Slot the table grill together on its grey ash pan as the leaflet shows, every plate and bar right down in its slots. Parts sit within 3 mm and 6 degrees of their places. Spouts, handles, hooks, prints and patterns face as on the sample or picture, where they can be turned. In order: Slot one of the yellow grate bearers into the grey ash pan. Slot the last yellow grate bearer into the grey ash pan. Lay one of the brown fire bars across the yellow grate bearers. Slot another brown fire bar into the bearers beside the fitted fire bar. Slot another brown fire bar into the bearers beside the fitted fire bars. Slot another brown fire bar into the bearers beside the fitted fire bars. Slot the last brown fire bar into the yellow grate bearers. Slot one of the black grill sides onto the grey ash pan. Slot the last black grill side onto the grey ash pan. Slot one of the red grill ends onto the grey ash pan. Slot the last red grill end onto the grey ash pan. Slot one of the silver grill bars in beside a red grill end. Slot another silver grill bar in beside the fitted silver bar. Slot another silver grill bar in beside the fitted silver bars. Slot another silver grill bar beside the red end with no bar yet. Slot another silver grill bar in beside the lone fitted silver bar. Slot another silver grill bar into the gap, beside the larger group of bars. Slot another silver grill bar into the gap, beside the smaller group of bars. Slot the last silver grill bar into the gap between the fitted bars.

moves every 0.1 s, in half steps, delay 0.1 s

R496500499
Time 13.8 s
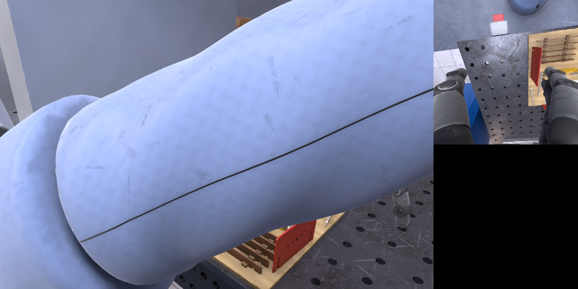C525 R576596394499600500440500580152t500408677i515590678m485590678e573479289

R496498501
R498488502e500490498
R498478500e500478498
R496468499e500468498
R496458501e500462498
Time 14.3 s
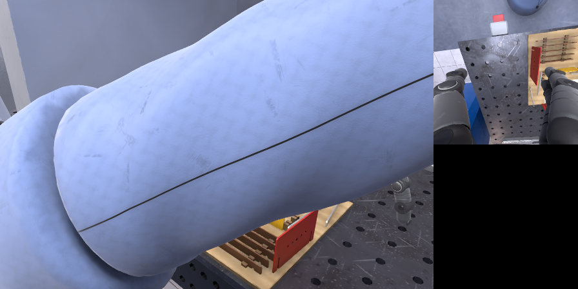C525 R576593394499600500440500580152t500408677i515590678m485590678e573477289

R496448501e498456498
R496452501e498458498
R496464499e500464498
R498466500e502466498
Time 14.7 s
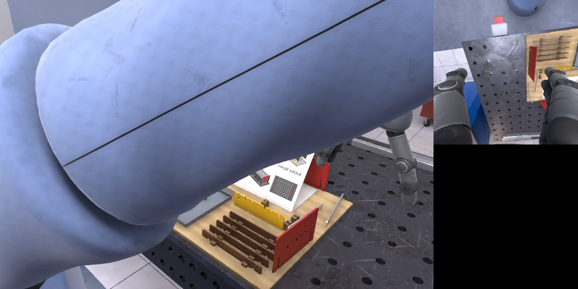C525 R575583394499600500440500580152t500408677i515590678m485590678e573467289

R498462500e502462498
R496458501e500460498
R496462501e500462498
R496462501e500462498
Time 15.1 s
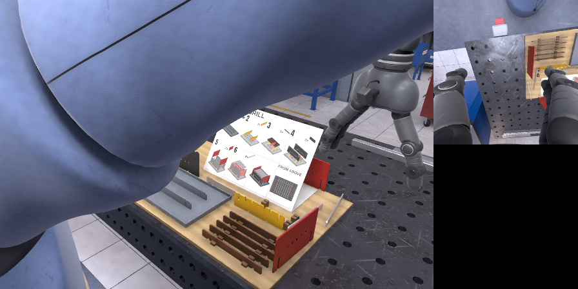C525 R576574394499600500440500580152t500408677i515590678m485590678e573458289

R496462499e502462498
R496458499e500460498
R498458502e500460498
R498460502e500462498
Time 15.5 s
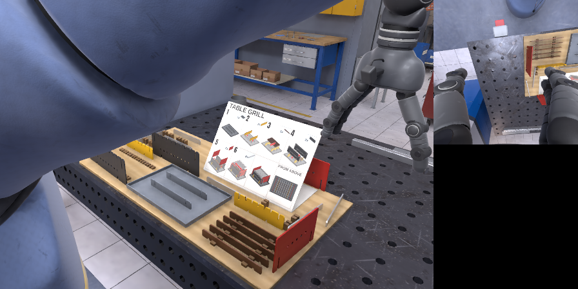C525 R576565394499600500440500580152t500408677i515590678m485590678e573449289

R496464499e502464498
R496460499e500462498
R496460501e500462498
R496464501e502464498
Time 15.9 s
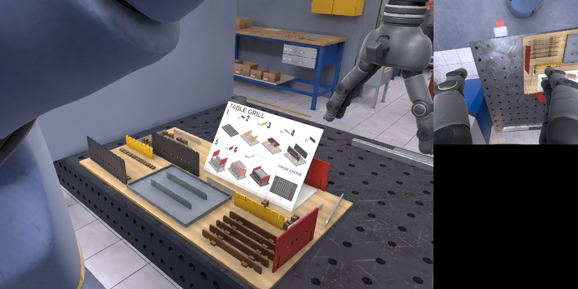C525 R576556394499600500440500580152t500408677i515590678m485590678e573440289

R496466501e502464498
R496470499e502466498
R496480499e504474499
R496490501
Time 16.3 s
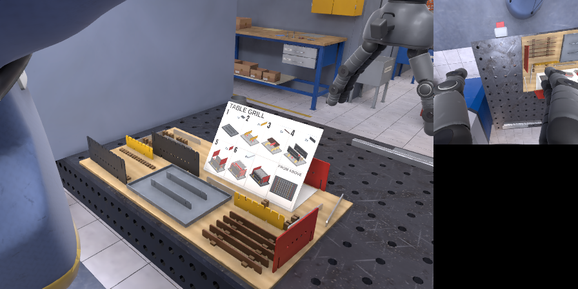C525 R576549394499600500440500580152t500408677i515590678m485590678e573432289

hold
hold
hold
hold
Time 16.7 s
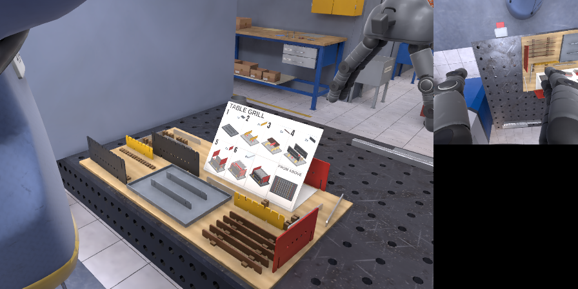C525 R576548394499600500440500580152t500408677i515590678m485590678e573431289

R496500499
B501504503
B504511510
B507521517
B510530525
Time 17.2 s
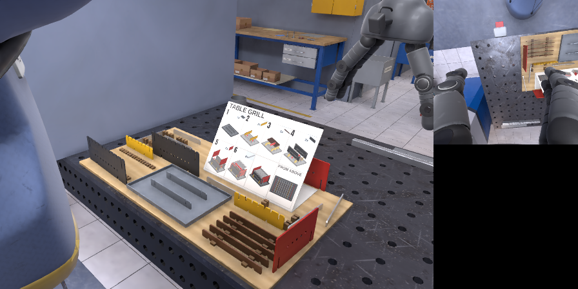C525 R574547397499600500439499579152t500408677i515590678m485590678e573431294

B512538532
B514546539
B516553544
B518558547
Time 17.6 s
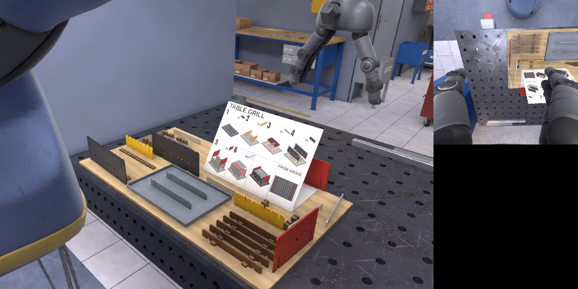C525 R561548431499600500432500573152t500408677i515590678m485590678e570430328

B518561551
B518563553
B519564554
B519565553
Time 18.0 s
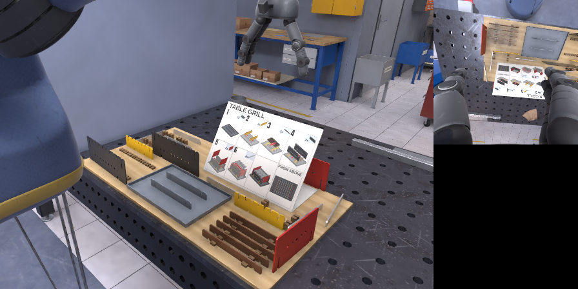C525 R533547480500600500421500562152t500408677i515590678m485590678e559431378

B518561551
B517556547
B516551543
B514545538
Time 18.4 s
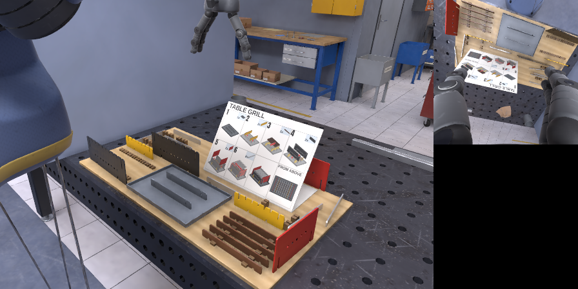C525 R500548525499600499413500549152t500408677i515590678m485590678e540431428

B512538532
B509530525
B506520517
B504510509
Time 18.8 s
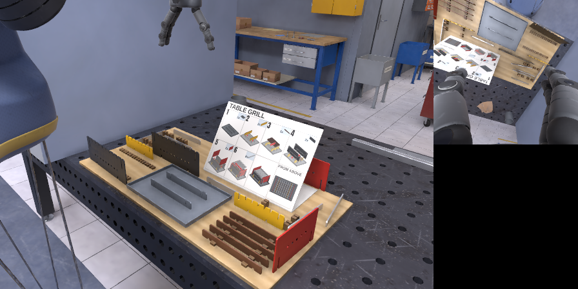C525 R473548551500600499408500540152t500408677i515590678m485590678e524431458

hold
hold
hold
hold
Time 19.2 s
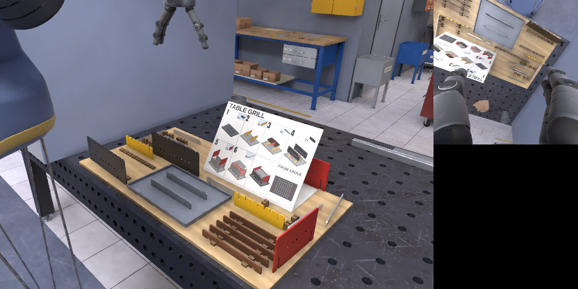C525 R470548554500600500408500538152t500408677i515590678m485590678e521431463

hold
R487484506500496500500t500508500i500492500m500492500
R482470509500490500500t500512500i500488500m500488500
R466482519500480500500t500511500i500489500m500489500
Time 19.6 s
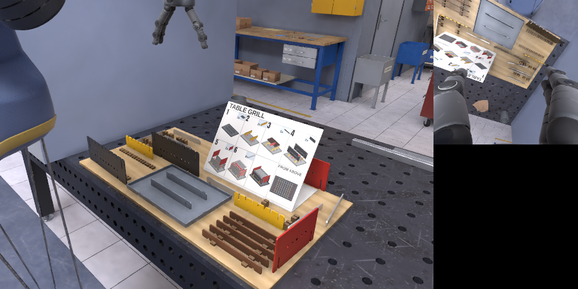C525 R469546555499600499407500537152t500410677i515589678m485589678e520430464

R453508528500470500500t500509499i500490499m500490499
R450548534500468500500t500507500i500489500m500489500e474510556
R452580534502470502500t500506500i500489500m500489500e482528560
R452592530502470502500t500506500i500488500m500488500e488540561
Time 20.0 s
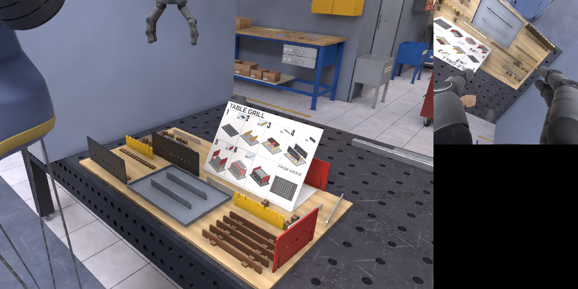C525 R460548561499600499402500518127t500424677i515573678m485573678e515429473

R455592529502470502500t500507500i500489500m500489500e488546561
R455592529501470504500t500507500i500489500m500489500e483548562
R453594527501472504500t500508500i500488500m500488500e481548562
R453594528502472502500t500508500i500488500m500488500
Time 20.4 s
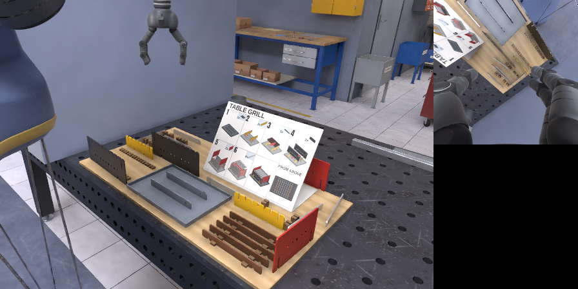C525 R451569569497600498400497495106t500431677i515560678m485560678e510438488

R452592530502470502500t500509500i500488500m500488500
R452592530502470502500t500509500i500488500m500488500e472554560
R452594530501470504500t500510500i500488500m500488500e468554559
R454594531501470504500t500509500i500488500m500488500e466556559
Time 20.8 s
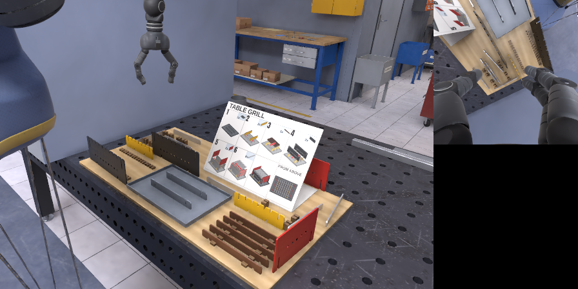C525 R440589576496600497404495472082t500441677i515546678m485546678e503449503

R454594531502470502500t500509500i500488500m500488500e466564557
R454594531502472502500t500511500i500487500m500487500e477590553
R454592531502472502500t500512500i500487500m500487500e476590549
R455592529502470502500t500512500i500487500m500487500e457570552
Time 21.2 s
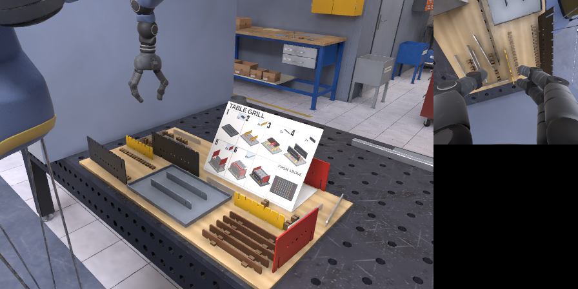C525 R430610583494600496413493451057t500453677i515532678m485532678e496465517

R455592529500472500500t500513500i500489500m500489500e449562550
R457582527502474500500t500513500i500494500m500494500e465578539
R464568522502478500500t500513500i500496500m500496500e475576528
R477550514502486500500t500513500
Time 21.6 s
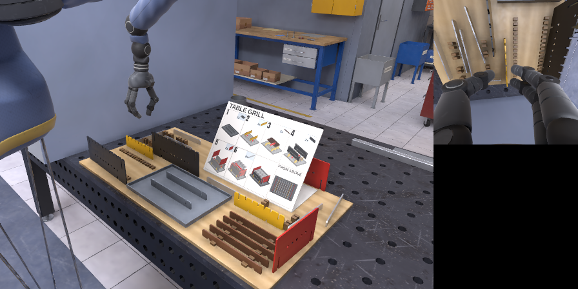C525 R421630590494600494426491433028t500468677i515519679m485519679e486481528

R487536506502492500500t500504499i500496499m500496499
R493518503t500512495i500489496m500489496
Rt500504499i500497499m500497499
Rt500512496i500493497m500493497
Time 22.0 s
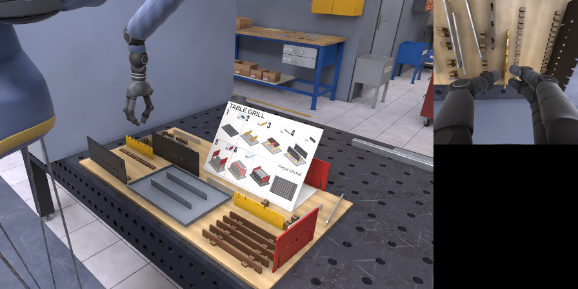C525 R418638592494600494431491428013t500479676i515514677m485514677e482489531

Rt500498502i500506502m500506502
Rt500498502
hold
hold
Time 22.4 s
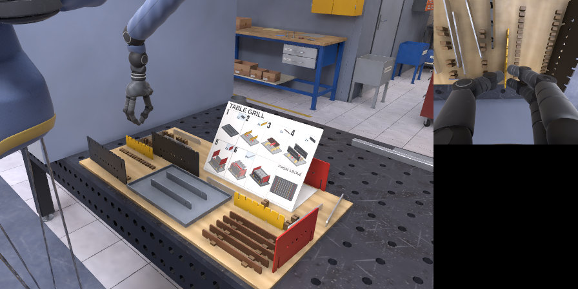C525 R417638592494600494431492428007t500484675i515514677m485514677e482489531

hold
R496502497
R494502497
hold
hold
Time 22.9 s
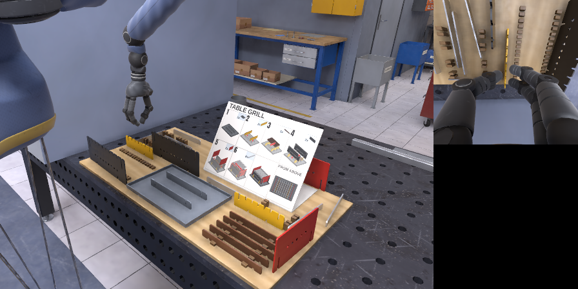C525 R417638592494600494431492428012t500482677i515516678m485516678e482489531

hold
R493502495500498500500
R490510490498496500500
R489534492
R492554497500498498500
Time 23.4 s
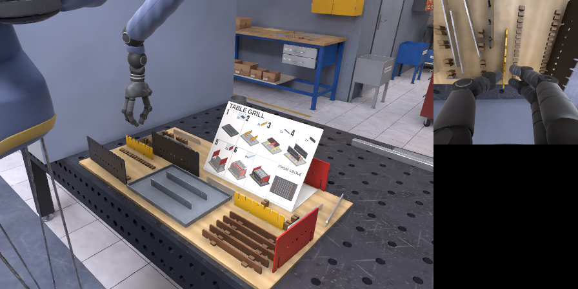C525 R416639591494600493432491427012t500482677i515516678m485516678e482490531

R496560497
R496552497e493534507
R497538495e495524505
R496526497e495516505
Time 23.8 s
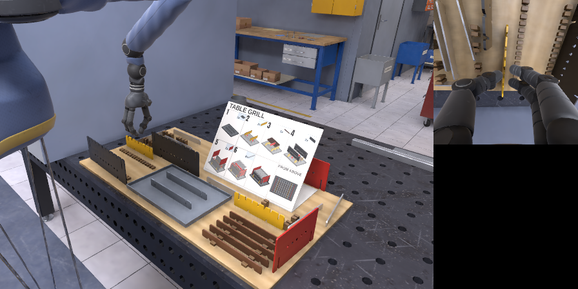C525 R415651591495600493433491426012t500482677i515516678m485516678e479498533

R498518500e495512503
R498512498e497506504
Re500502502
R496504497
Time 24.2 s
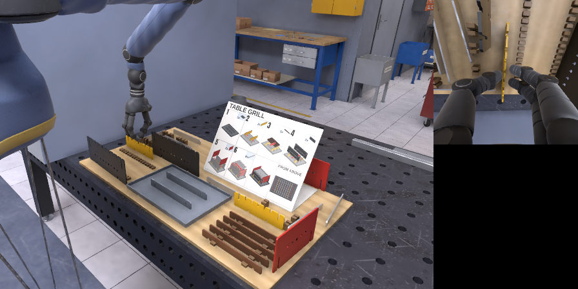C525 R416655590495600493433492426012t500482677i515516678m485516678e478501534

hold
hold
R498500500
hold
R498504500
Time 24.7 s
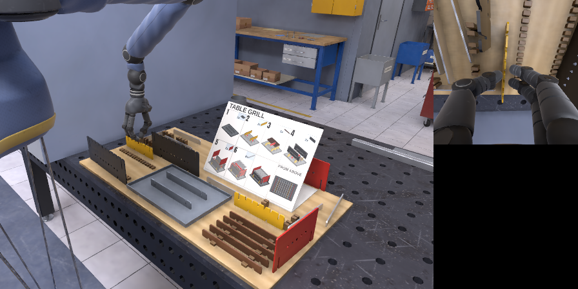C525 R415655590495600493433492426012t500482677i515516678m485516678e478501534

R498518498
R498532498
R498538500
R498534502e500538498
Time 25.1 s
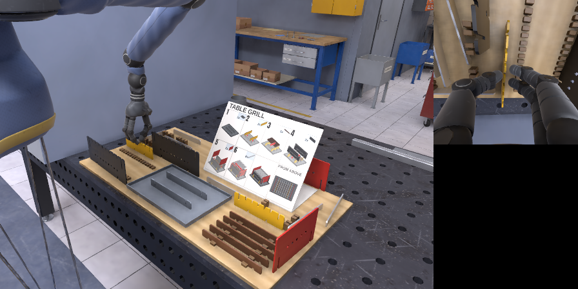C525 R415660590495600493433491426012t500482677i515516678m485516678e478504534

R498524500e512538490
R500512498e509526493
hold
hold
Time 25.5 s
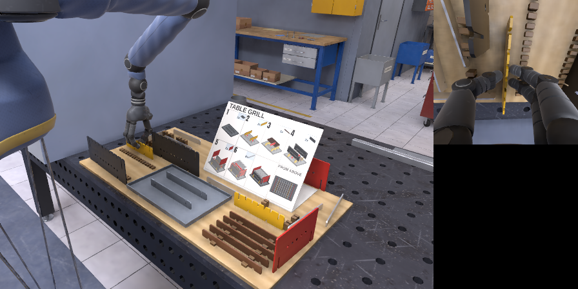C525 R416665590495600493433491426012t500482677i515516678m485516678e479511533

hold
R496502499t500504500i500496500m500496500
R498504498t500505500i500495500m500495500
R498504498t500505500i500495500m500495500
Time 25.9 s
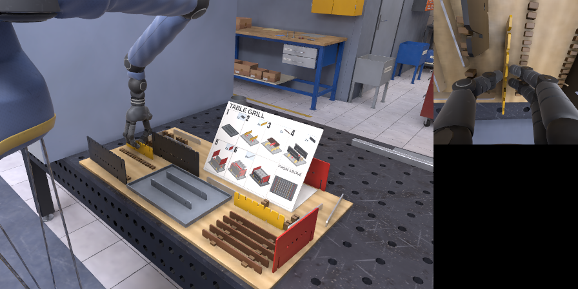C525 R415665590495600493433492426009t500484677i515515678m485515678e478512533

Rt500505500i500495500m500495500
R496502499t500505500i500495500m500495500
R498504500t500501500i500499500m500499500
Rt500511495i500491496m500491496
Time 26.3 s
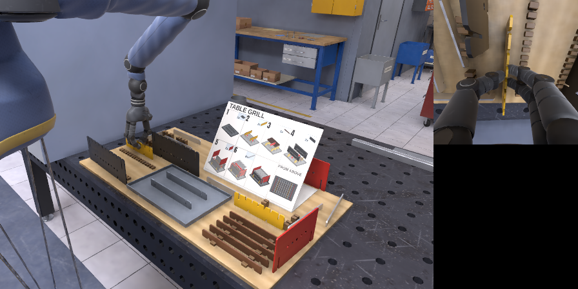C525 R415665590495600493433492426001t500488677i515511679m485511679e478512533

R498498498t500522488i500483491m500483491
R499480496500498500500t500530482i500476487m500476487
R504460490500494500500t500528483m500477488
R515440472500480500500t500528483i500476488m500476488
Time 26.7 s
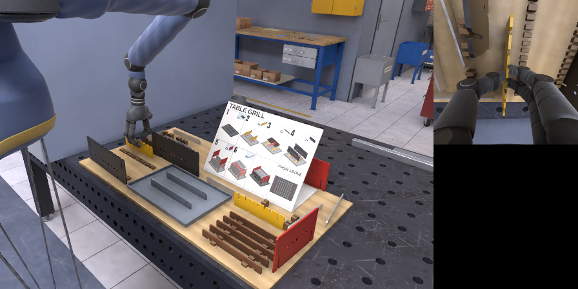C525 R416663590495600493434492425000t500490676i515510678m485510678e479511533

R525426449500466500500
R533426437500458500500t500528484
R539438427498452500500
R539444423498448500500e553454460
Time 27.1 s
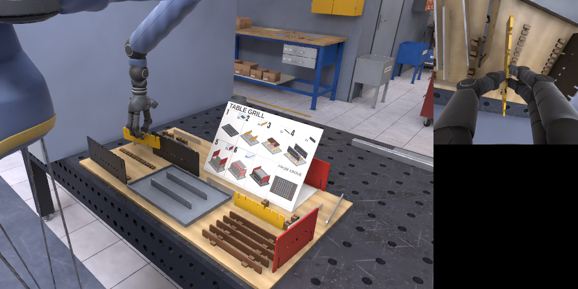C525 R422648578497600493456492411000t500490676i515510678m485510678e488497528

R542448422498446500500e561458453
R544458418498444500500e557470453
R542468418498444500500e559484449
R542484420498446500500e553492452
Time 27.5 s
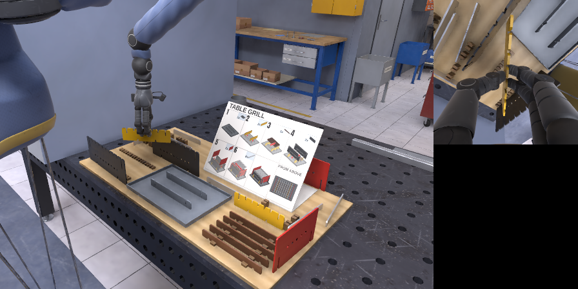C525 R432638561500600492496492400000t500490676i515510678m485510678e501487518

R542496420498446500500e560518445
R540514418498446500500e570550437
R542530418498446500500e561550439
R542542422498448498500e549548448
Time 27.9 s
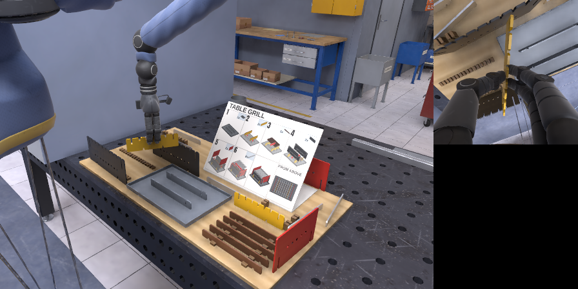C525 R442638543503600493537492408000t500490676i515510678m485510678e515492505

R539548423498450498500e550554442
R531540436500456500500
R525538445500464500500
R516526468500476500500e524526466
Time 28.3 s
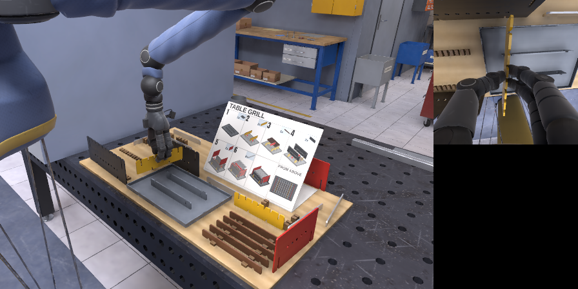C525 R451648527506600494568492427000t500490676i515510678m485510678e525502494

R508524479498488500500e522544465
R501518492
R498510498
R496506499
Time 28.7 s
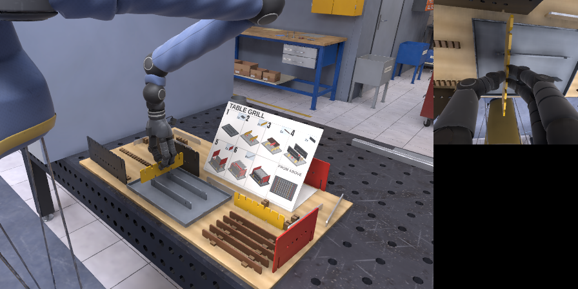C525 R452653523506600494574491433000t500490676i515510678m485510678e528509488

R498500500502500498500
hold
R498498498500500500500
hold
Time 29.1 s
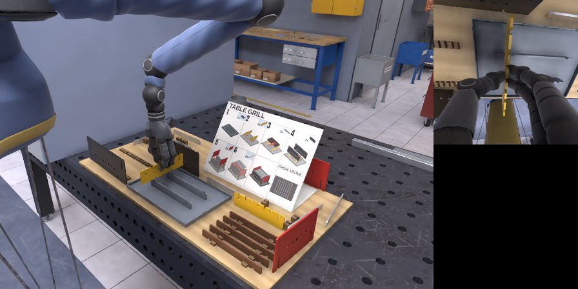C525 R453653523507600495574491433000t500490676i515510678m485510678e528510488

hold
R496506499498500498500
R494514499496500497500
R494518499
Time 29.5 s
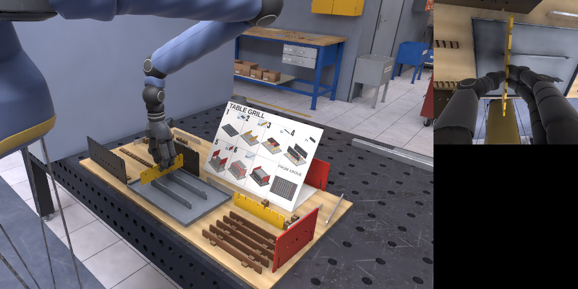C525 R452655523507600493574490433000t500490676i515510678m485510678e527511489

R496516499
R498518498
R498522498
R496524497
